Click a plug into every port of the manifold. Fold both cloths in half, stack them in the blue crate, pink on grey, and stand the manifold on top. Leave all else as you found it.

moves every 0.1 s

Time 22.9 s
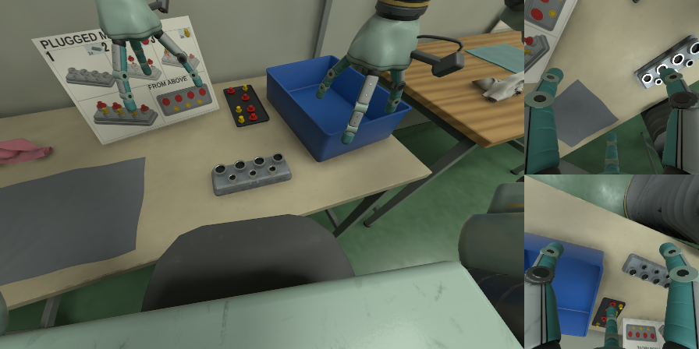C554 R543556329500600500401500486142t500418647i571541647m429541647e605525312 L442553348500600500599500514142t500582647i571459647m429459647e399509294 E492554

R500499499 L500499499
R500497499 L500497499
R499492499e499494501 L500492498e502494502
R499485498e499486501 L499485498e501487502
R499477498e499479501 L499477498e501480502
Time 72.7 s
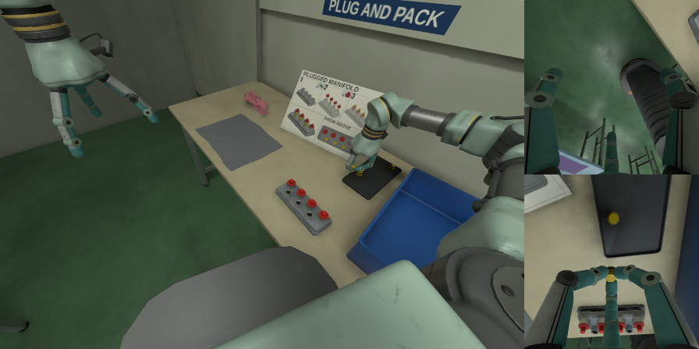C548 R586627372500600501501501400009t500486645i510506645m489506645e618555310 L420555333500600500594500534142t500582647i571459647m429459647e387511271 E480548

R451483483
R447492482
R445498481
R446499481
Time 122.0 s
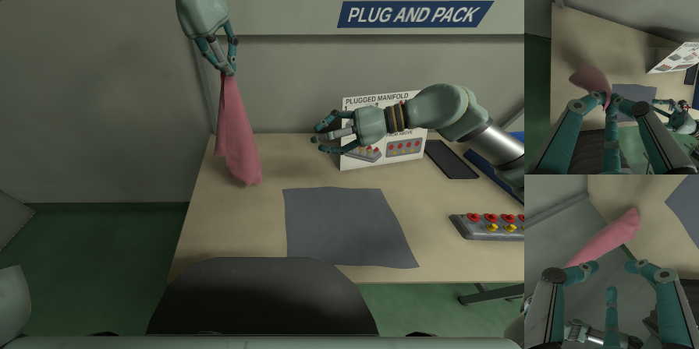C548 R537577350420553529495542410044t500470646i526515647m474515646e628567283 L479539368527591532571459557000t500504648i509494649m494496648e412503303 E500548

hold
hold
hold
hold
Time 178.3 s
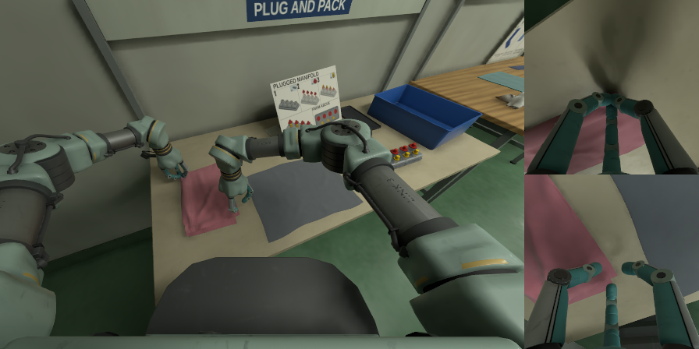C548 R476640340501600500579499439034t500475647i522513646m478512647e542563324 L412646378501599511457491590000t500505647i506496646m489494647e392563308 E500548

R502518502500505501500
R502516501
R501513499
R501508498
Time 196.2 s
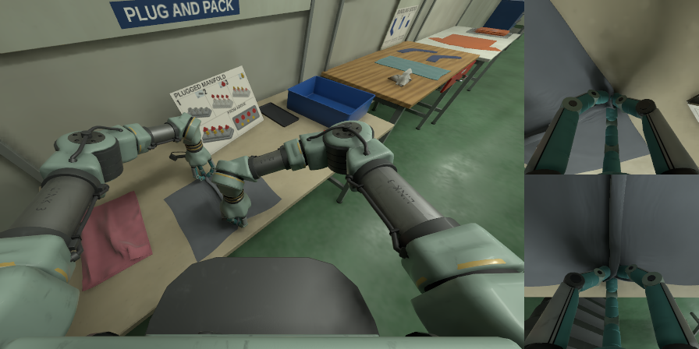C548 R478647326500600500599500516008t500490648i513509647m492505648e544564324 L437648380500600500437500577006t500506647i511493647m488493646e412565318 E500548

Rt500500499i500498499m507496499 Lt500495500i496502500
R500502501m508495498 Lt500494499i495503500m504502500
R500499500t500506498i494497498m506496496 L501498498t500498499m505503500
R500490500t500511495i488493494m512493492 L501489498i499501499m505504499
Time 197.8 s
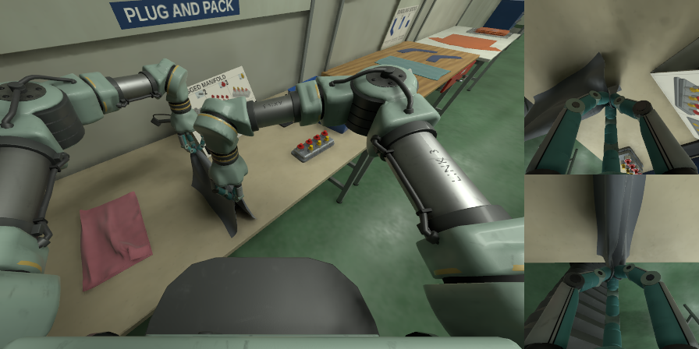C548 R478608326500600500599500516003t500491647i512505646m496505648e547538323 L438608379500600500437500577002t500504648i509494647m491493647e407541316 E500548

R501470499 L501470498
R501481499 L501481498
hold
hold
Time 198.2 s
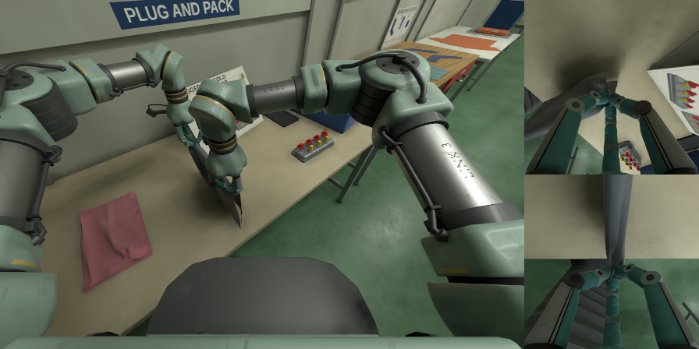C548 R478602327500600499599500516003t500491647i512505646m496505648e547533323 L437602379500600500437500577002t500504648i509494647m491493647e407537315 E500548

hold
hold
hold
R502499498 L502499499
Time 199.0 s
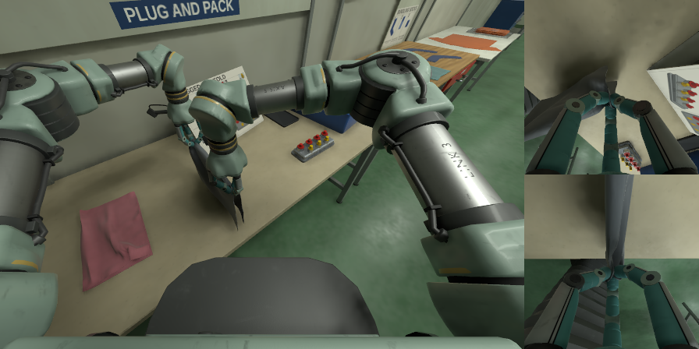C548 R478602326500600499599500516003t500491647i512505646m496505648e548533322 L438602380500600500437500577002t500504648i509494647m491493647e408537315 E500548

hold
hold
hold
hold
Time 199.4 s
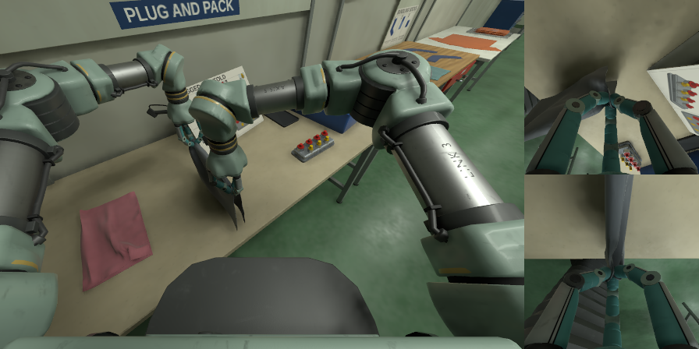C548 R478602326500600499599500516003t500491647i512505646m496505648e548533322 L438602380500600500437500577002t500504648i509494647m491493647e408537315 E500548

hold
hold
hold
hold
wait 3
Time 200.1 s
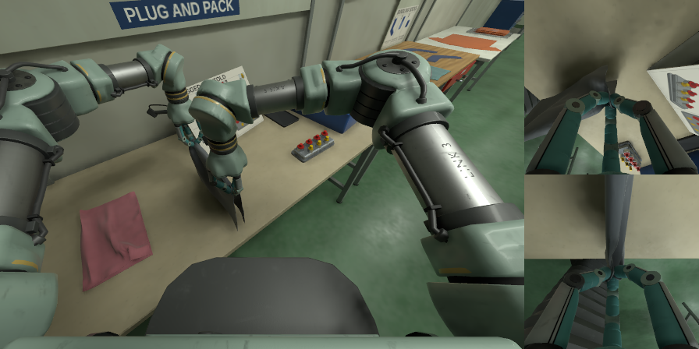C548 R478602326500600499599500516003t500491647i512505646m496505648e548533322 L438602380500600500437500577002t500504648i509494647m491493647e408537315 E500548

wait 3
R498488501501499501500 L496488500502499500500
R493477505502498503500 L490476501505499500500
R485465510504497505500 L480464504510497499500
R479460514506496507500 L473459506514497499500
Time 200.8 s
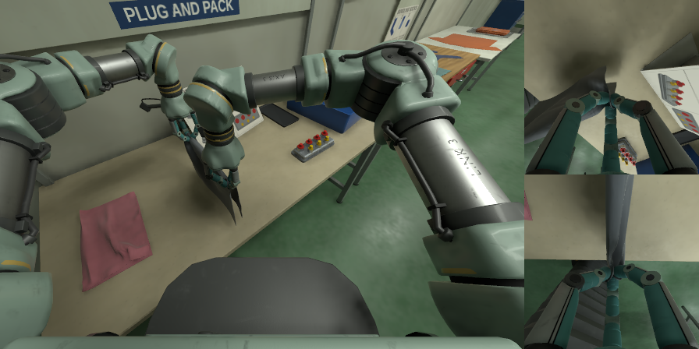C548 R475595328497600502598503518003t500491647i512505646m496505648e547529321 L434595381500600506435496576002t500504648i509494647m491493647e404533313 E500548

R476457517507496509500 L466457509516495499500
R475457518507495509500 L465456510517495499500
R475456518506495509500 L466456510517495499500
R475456518506495509500 L467456510517496499500
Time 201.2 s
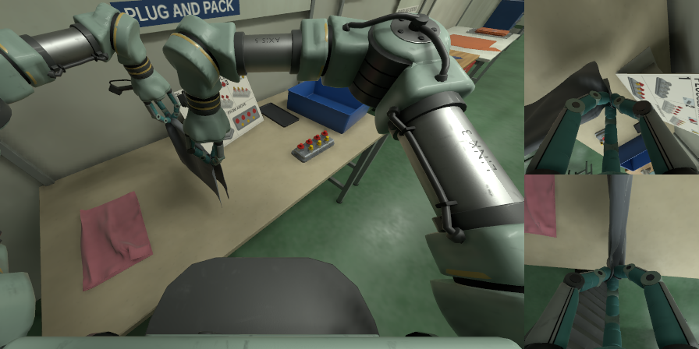C548 R465579336485598509596512525003t500491646i512505646m496505648e543522319 L421579386501596527431481569002t500504648i509493647m491493647e393528305 E500548

R476457518506496510500 L467457509516496499500
R476459517507496509500 L469459509516496499500
R481466514506496508500 L474466507514496499500
R485474510505497506500 L481474505510497499500
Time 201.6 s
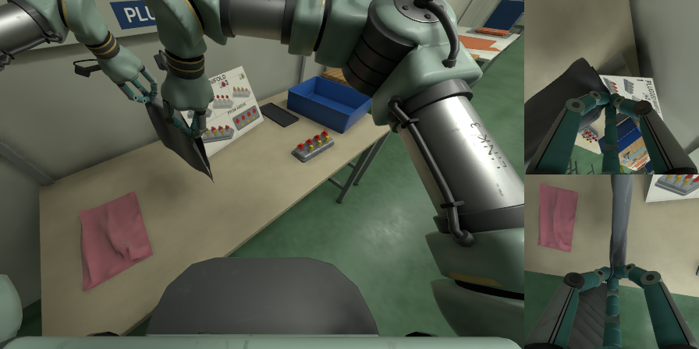C548 R456566343475596515593520530003t500491646i512505646m496505648e539517316 L410566390500590544427470562002t500504647i509493647m491493647e386525297 E500548

R493485505 L489484502506498500500
hold
hold
hold
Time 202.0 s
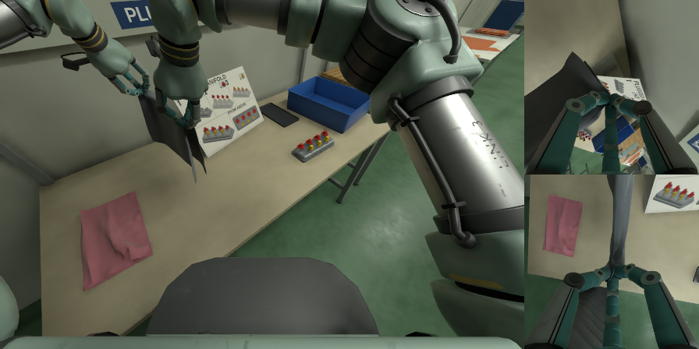C548 R453561345471594518592522533003t500491646i512505646m496505648e538516315 L406561391500586550426466558002t500504647i509493647m491493647e384525296 E500548

hold
hold
hold
R501498498
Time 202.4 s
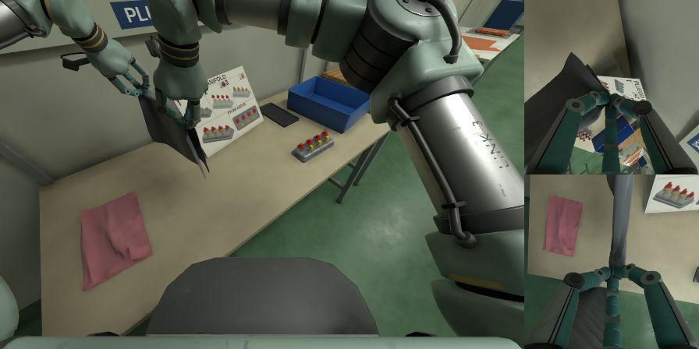C548 R453561345471594518592522532003t500491646i512505646m496505648e538516315 L406561391500586550426466558002t500504647i509493647m491493647e384525296 E500548

hold
hold
hold
B502497500
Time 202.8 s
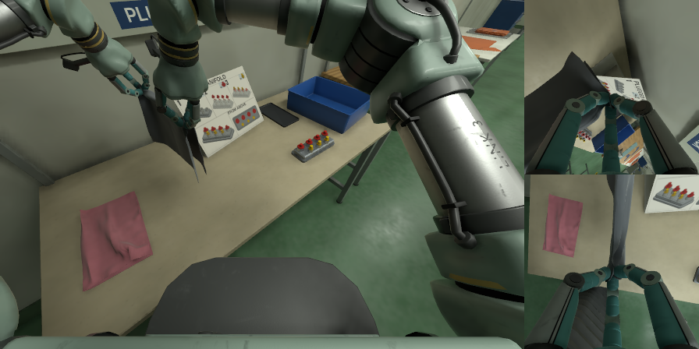C548 R453561345471594518592522532003t500491646i512505646m496505648e538515315 L406561391500587550426466558002t500504647i509493647m491493647e384525296 E500548

B506494500
B510489500
B513485499
B517481499
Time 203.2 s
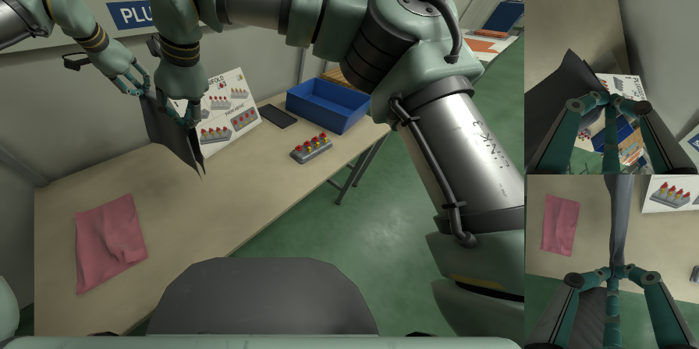C548 R454561345471594518592522533003t500491646i512505646m496505648e539516316 L407561392500586550426466558002t500504647i509493647m491493647e386525297 E500548

B521477499
B524473499
B527469498
B531466498
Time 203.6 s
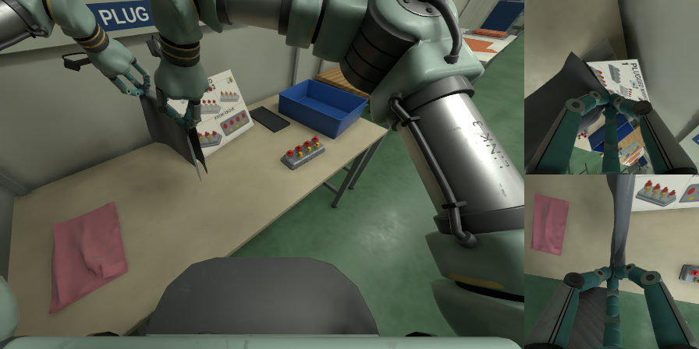C548 R454561345471594518592522532003t500491646i512505646m496505648e539516316 L406561391500587550426466558002t500504647i509493647m491493647e385525296 E500548

B534463498
B536460498
B539457498
B541454498
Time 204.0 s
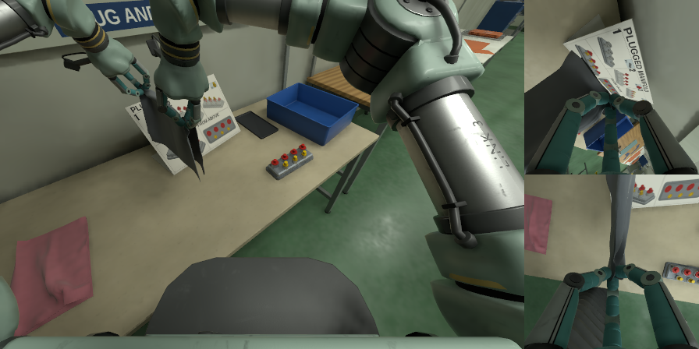C548 R454561345471594518592522532003t500491646i512505646m496505648e538516316 L406561391500587550426466558002t500504647i509493647m491493647e385525296 E500548

B543452498
B545450498
B547448498
B548446498
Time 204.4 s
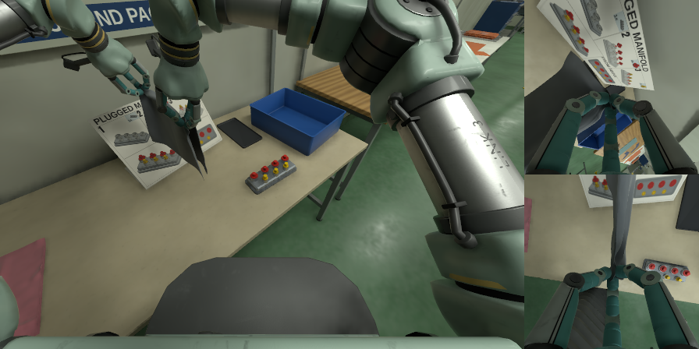C548 R453561345471594518592522532003t500491646i512505646m496505648e538516316 L406561391500586550426466558002t500504647i509493647m491493647e385525296 E500548

B549445497
B550445497
B550445497
B550444498
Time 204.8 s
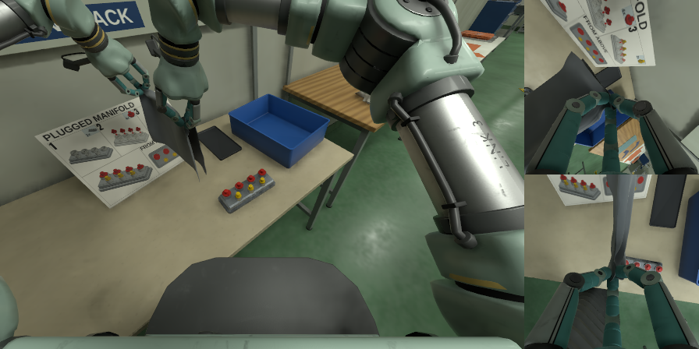C548 R453561345471594518592522532003t500491646i512505646m496505648e538515315 L406561391500587550426466558002t500504647i509493647m491493647e384525296 E500548

B550444498
B550445498
B549445497
B548446497
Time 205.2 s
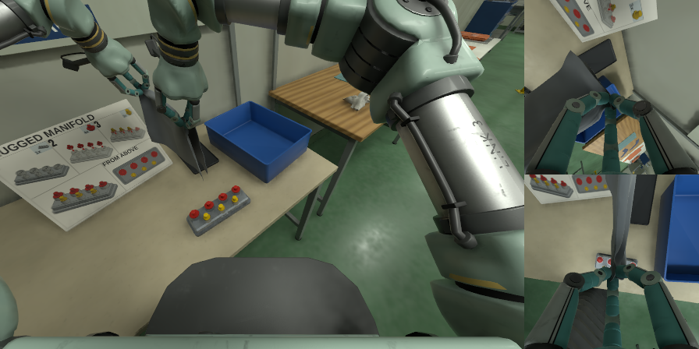C548 R453561345471594518592522532003t500491646i512505646m496505648e541515318 L406561391500587550426466558002t500504647i509493647m491493647e387525298 E500548

B546448498
B545450498
B543452498
B541455498
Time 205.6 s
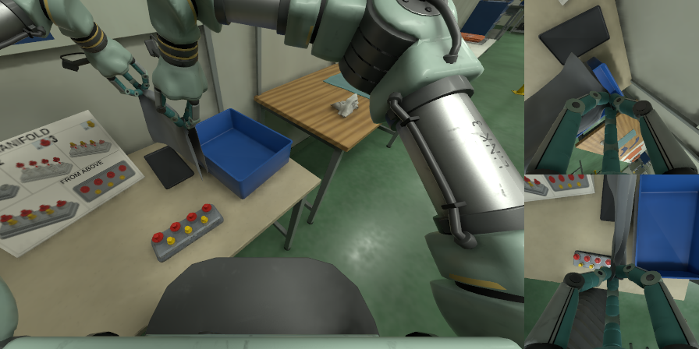C548 R453561345471594518592522532003t500491646i512505646m496505648e537515315 L406561391500587550426466558002t500504647i509493647m491493647e384525295 E500548

B539457498
B536460498
B533463498
B530466498
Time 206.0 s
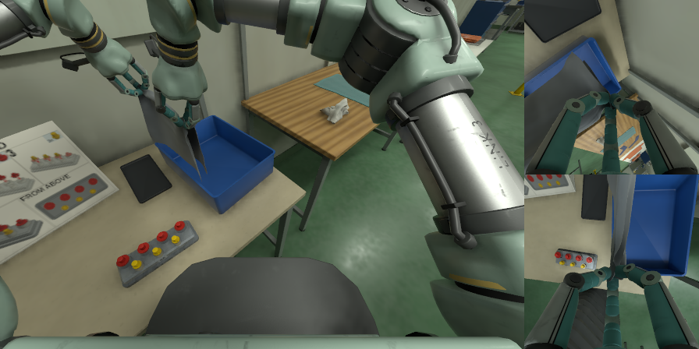C548 R453561344471594518592522532003t500491646i512505646m496505648e537515315 L406561391500587550426466558002t500504647i509493647m491493647e383525295 E500548

B527470499
B524474499
B520478499
B517481499
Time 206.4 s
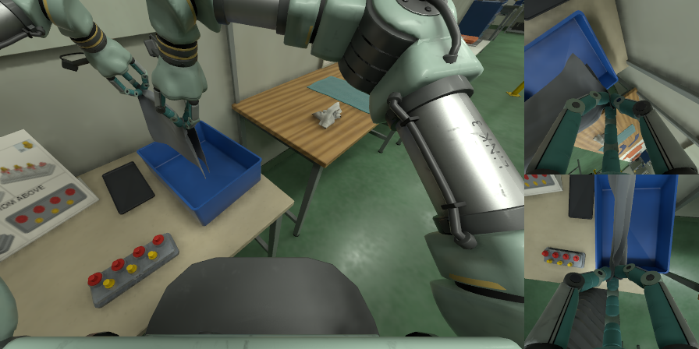C548 R453561344471594518592522532003t500491646i512505646m496505648e537515315 L406561391500587550426466558002t500504647i509493647m491493647e383525295 E500548

B513485500
B509490500
B505494500
hold
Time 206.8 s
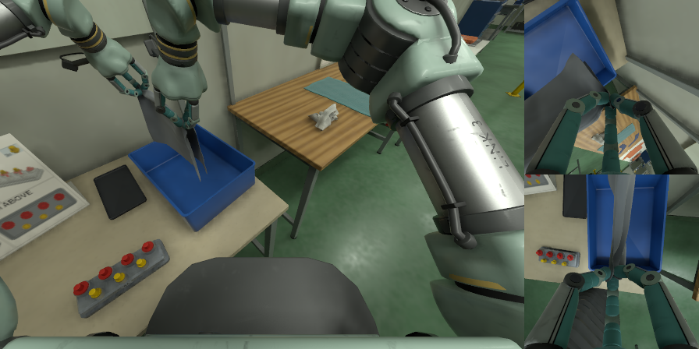C548 R453561344471594518592522532003t500491646i512505646m496505648e537515315 L405561391500587550426466558002t500504647i509493647m491493647e383525295 E500548

hold
hold
hold
hold
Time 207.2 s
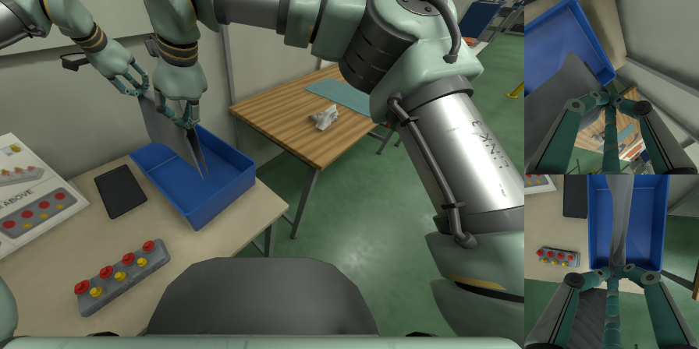C548 R453561345471594518592522533003t500491646i512505646m496505648e538515316 L406561391500586550426466558002t500504647i509493647m491493647e384525296 E500548

hold
hold
hold
R500498497
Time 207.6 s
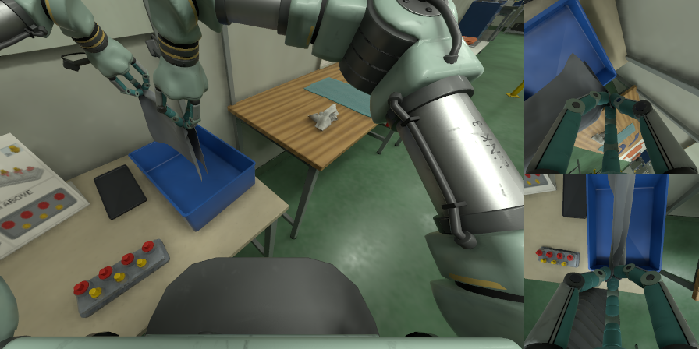C548 R453561345471594518592522532003t500491646i512505646m496505648e538515315 L406561391500587550426466558002t500504647i509493647m491493647e384525296 E500548

hold
L501498498
hold
hold
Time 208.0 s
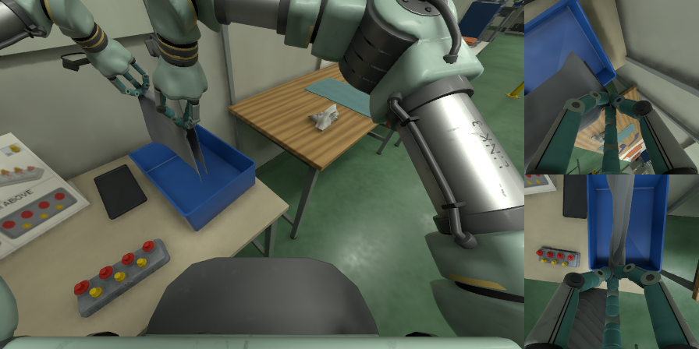C548 R453561345471594518592522532003t500491646i512505646m496505648e538515315 L406561391500587550426466558002t500504647i509493647m491493647e384525296 E500548

hold
hold
hold
hold
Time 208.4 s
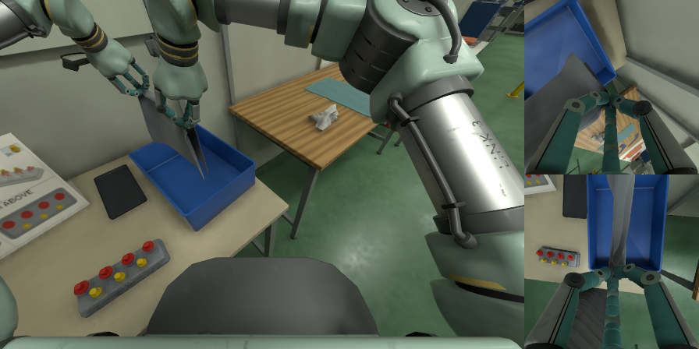C548 R453561345471594518592522532003t500491646i512505646m496505648e538515315 L406561391500587550426466558002t500504647i509493647m491493647e384525295 E500548

hold
hold
hold
R496499500502499504500 L494498499500499501500
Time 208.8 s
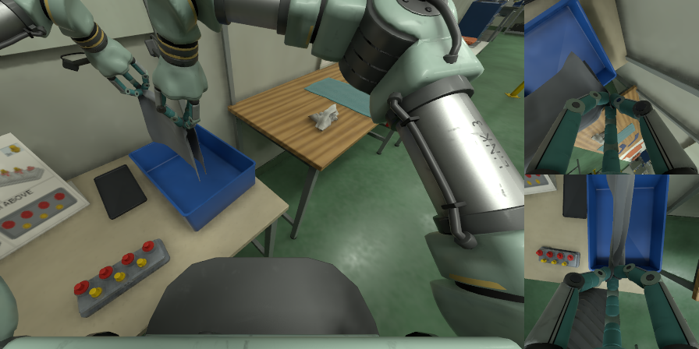C548 R453561345471594518592522532003t500491646i512505646m496505648e538515315 L406561391500587550426466558002t500504647i509493647m491493647e384525296 E500548

R491501500505498508500 L487500498500498501500
R485509499506499511500 L479508495498498501500
R482519496505501511500 L476519492495498502500
R481532490501504508500 L478532488492500503500
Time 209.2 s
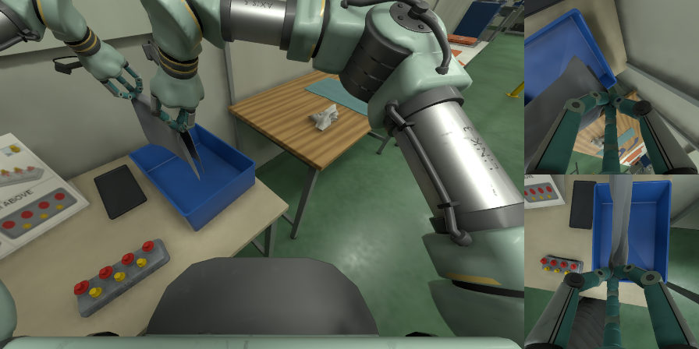C548 R447564345460589523589531535003t500491646i512505646m496505648e539521318 L399564390497588548425467557002t500504647i509493647m491493647e382526295 E500548

R483541486498506505500 L481541486491502503500
R484545483496509502500 L484543483493504504500
R485542482495510500500 L485542482496505504500
R485539480494512500500 L486538480499506504500
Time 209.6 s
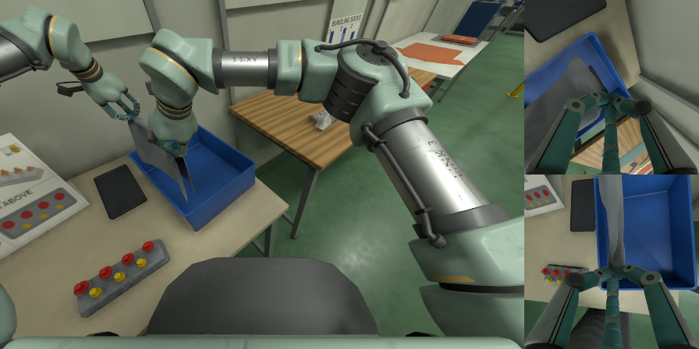C548 R441580340459588523590535524003t500491646i512505646m496505648e535530320 L392580384495592539429469563002t500504647i509493647m491493647e378532292 E500548

R486537481493513499500 L486537481501506504500
R492536487493516499500 L492536487503507505500
R499535496492517498500 L499535496504508505500
R507534506492518497500 L507534505504509504500
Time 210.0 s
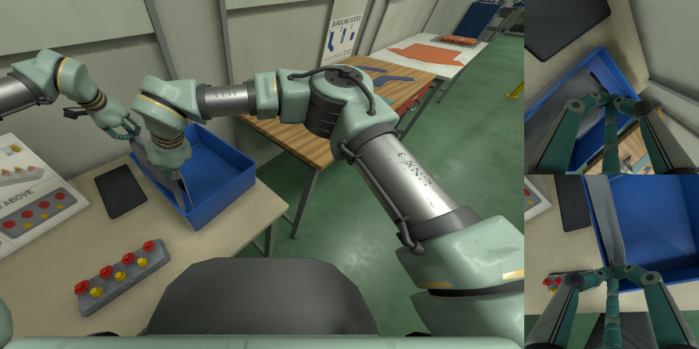C548 R437593335464591523593535506003t500491646i512505646m496505648e528538320 L388593380494591542435464567002t500504647i509493647m491493647e372540287 E500548

R513533512492519497500 L513532512504509504500
R517531516493519497500 L517532516504509504500
R518531518493519497500 L519531517505509504500
R520530519493518497500 L520531519505509504500
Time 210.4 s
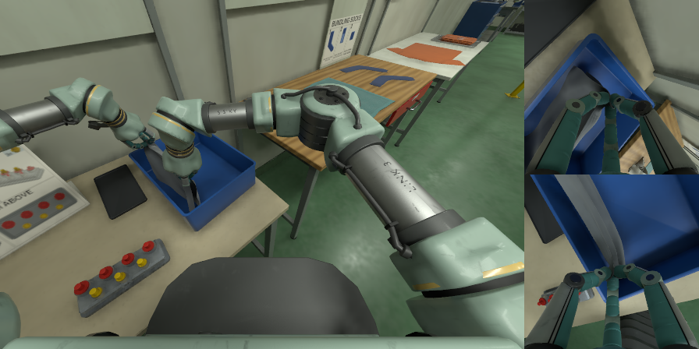C548 R442608341474595520592530476003t500491647i512505646m496505648e527545321 L393608385494588547447457573002t500504647i509493647m491493647e374547291 E500548

R521530521493518498500 L521530520505508504500
R523529522494517499500 L522530522505508504500e519518522
R524530523495517499500 L523529523506508504500
R524530523495516499500 L523529523506508504500
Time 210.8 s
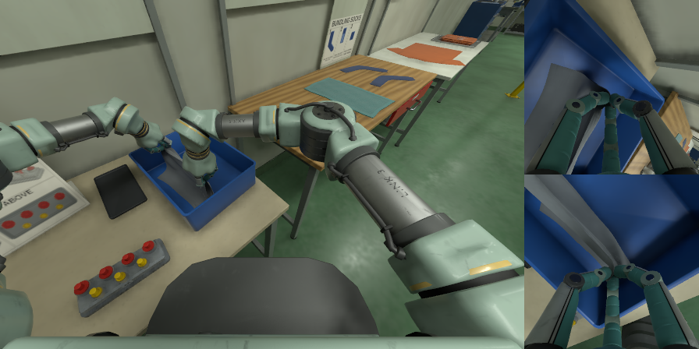C548 R450620350481597517585525454003t500491647i512505646m496505647e529553322 L401619394496584553457450575001t500504647i509493647m491493647e380553298 E500548

R523529523495516499500 L522529522505507504500
R521527521496512500500 L520527520504506503500
R520525518497509500500 L519525518503504502500
R519523517 L517523516
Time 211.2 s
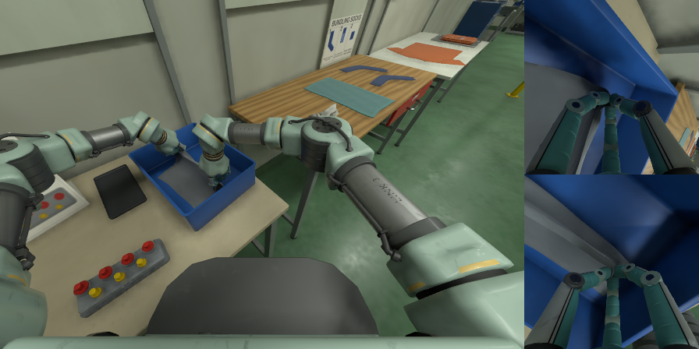C548 R457631358484598514576521439003t500491647i512505646m496505647e531560322 L409631402497582558465445576002t500504647i509493647m491493647e388561304 E500548

R518522516 L517521516502501501500
R517521515 L516521516
R517521515 L516521515
R516520514 L515520514
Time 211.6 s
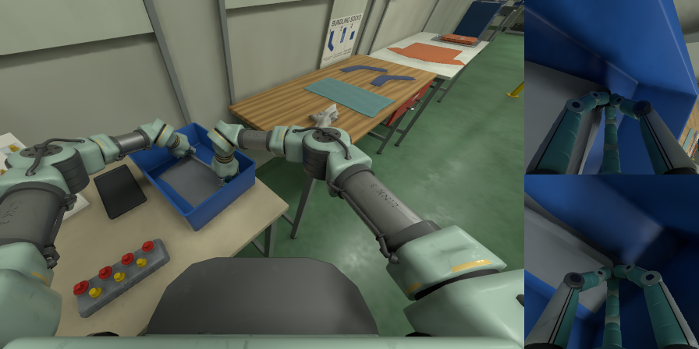C548 R463640365484598514575521437003t500491647i512505646m496505647e533566321 L415639409497581559467444576002t500504647i509493647m491493647e397568310 E500548

R515518513 L513517513
R510510507 L508511507
R506504502 L504503502
hold
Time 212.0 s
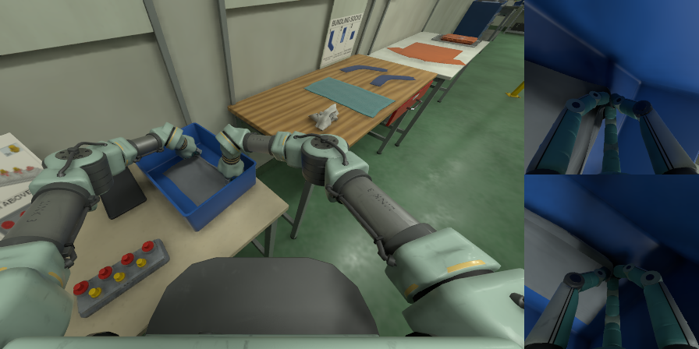C548 R467645368485598514575521437003t500491647i512505646m496505647e532570321 L418644413497581559466444576001t500504647i509493647m491493647e404572313 E500548

L500499498500500500500
hold
hold
hold
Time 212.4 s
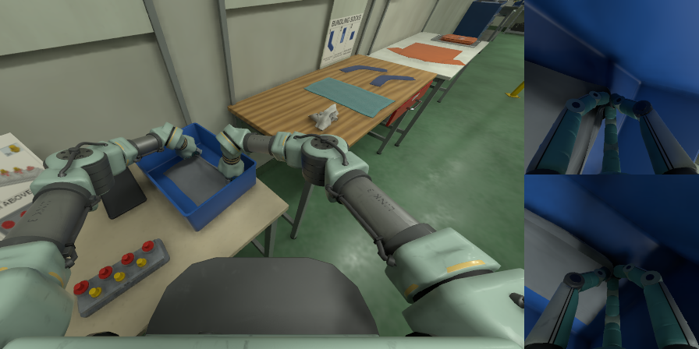C548 R467645369485598514575521437003t500491647i512505646m496505647e532570321 L418644413497581559466444576001t500504647i509493647m491493647e405572313 E500548

hold
L500499498
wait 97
R501498498500500500500t500513493m516489488 Lt500485491i483512488
Rt500505496i492497495m506494493 Lt500495495i491507493m508507493
Rt500490499i505505499m490504498 Lt500513499i506498498m494498498
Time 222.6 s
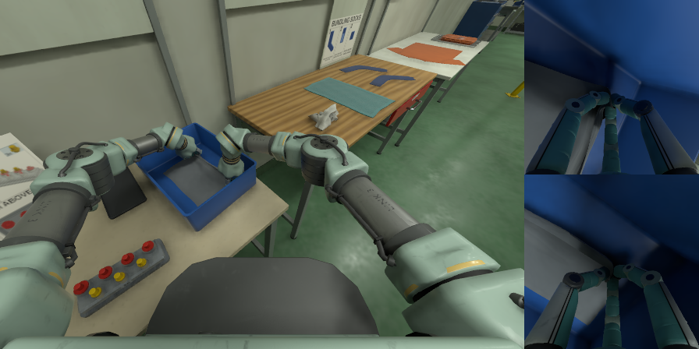C548 R467645369485598514575520437004t500489646i512505645m495505647e532570321 L418645413497581559466444576002t500505647i509494647m491493646e405572313 E500548

Rt500482500i513509501m480509499 Lt500521500i515493500m485493500
Rt500481501i514510502m478511501 Lt500524500i517491501m483491501
Rt500487501m485508502 L502497498t500516500m487493501
Rt500496500i505503501 Lt500507500
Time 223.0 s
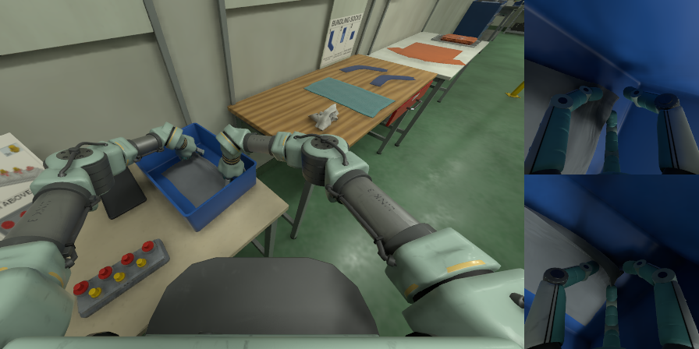C548 R467645368485598514575520437042t500470647i525514647m476514647e533570321 L418644413497581559466444576039t500529647i522488646m475486646e405572313 E500548

Ri501501500 Lt500501500i507495501m499499500
hold
Li506495501
R502498500 L503499499
R504496502 L509498506
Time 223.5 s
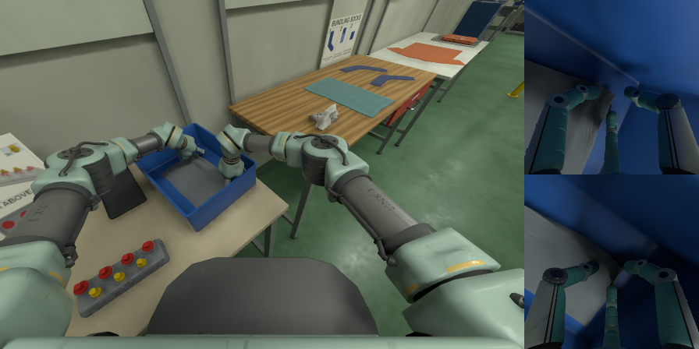C548 R467645369485598514575521437042t500471647i525515647m475515647e533570321 L418644414497581559466444576042t500529647i525486646m475485646e405572313 E500548

R506491504 L515493511i505495502
R506474503 L515477507
R504457501 L510458499
R498442499 L504442493i498501500
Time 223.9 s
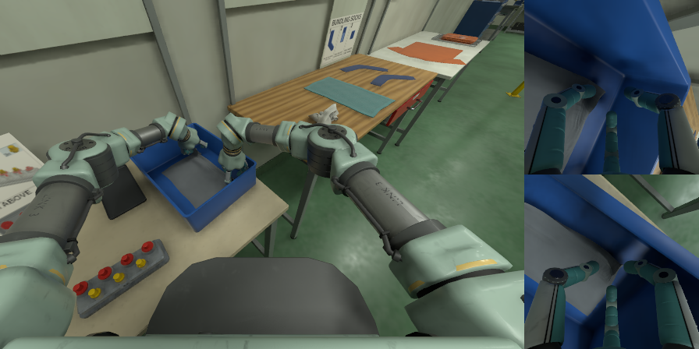C548 R468634370484598514575521437042t500471647i525515647m475515647e535564321 L422635416497581559466444576046t500529647i529482647m475485646e408568315 E500548

R493438497e495466501 L503437489i496503499
R490437494500501500500e491467500 L504438487499499500500
R489439489 L507443485496498499500
R487446478499502501500 L512455480491495498500
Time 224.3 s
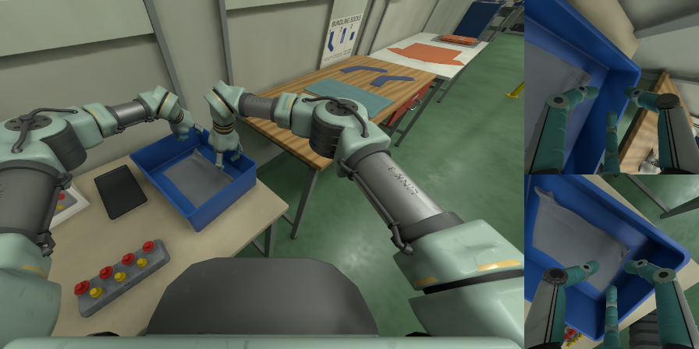C548 R464612368485598514574521436042t500471647i525515647m475515647e534551323 L424613412497582557465446576043t500529647i526485646m475485646e401554313 E500548

R486454466498503502500 L516468475487492497500
R486465456497504502500 L520482471485490496500
R487474452497505502500 L521492469483489495500
R487483450497505502500 L521499468482489494500
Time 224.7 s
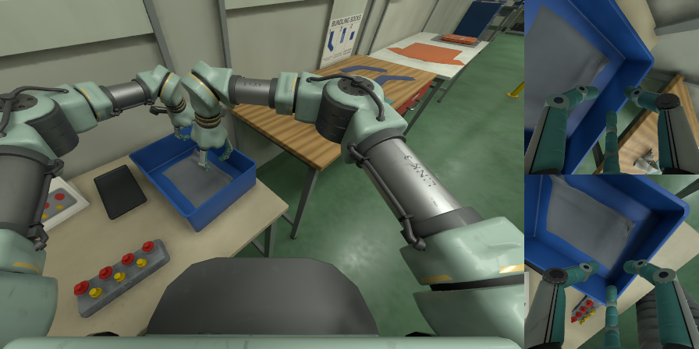C548 R459600354483598512571521433042t500471647i525515647m475515647e535542322 L429608403495591541454461580042t500529647i526485646m475485646e403545314 E500548

R486488450497505502500 L521501469482489494500
R487493451497505502500 L520503469483489493500
R487496453498505502500 L520503471484490493500
R490498460498504502500 L516503475487491494500
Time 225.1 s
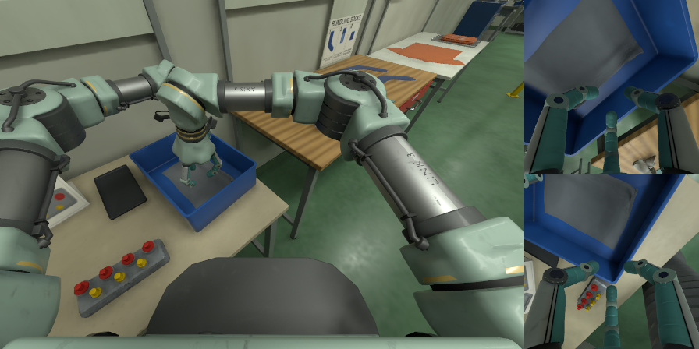C548 R453597334481598511565521427042t500471647i525515647m475515647e535539322 L438609390500598518439486578042t500529647i526485646m475485646e406543316 E500548

R492499469498503502500 L513502481490493495500
R496499482 L508501488494496497500
hold
hold
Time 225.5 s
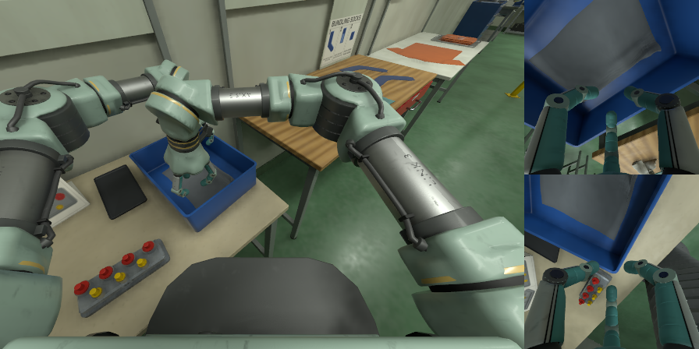C548 R451597328480598509563520425042t500471647i525515647m475515647e533540322 L440610386503599511434494575042t500529647i526485646m475485646e407543316 E500548

hold
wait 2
B499502501
B495507502
B490514504
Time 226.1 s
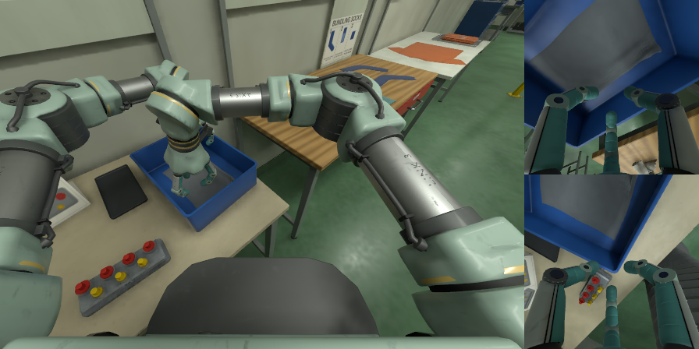C548 R451597328480597509563520425042t500471647i525515647m475515647e532540321 L440610386503599510435494575042t500529647i526485646m475485646e406543315 E500548

B486521506
B481528509
B477534511
B473540513
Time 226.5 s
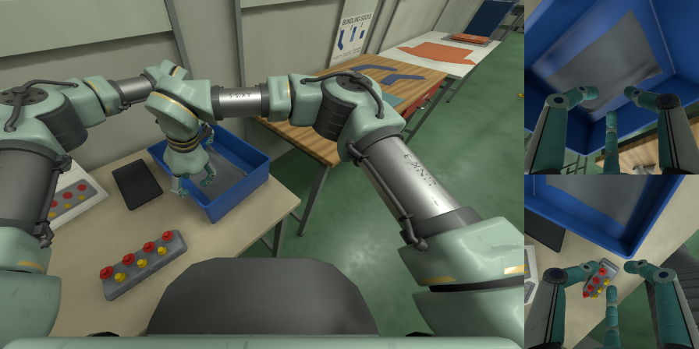C548 R451597328480597509563520425042t500471647i525515647m475515647e532540321 L440610385503599510435494575042t500529647i526485646m475485646e406543315 E500548

L499498498 B470545514
B466549515
B464552517
R501499498 B462555518
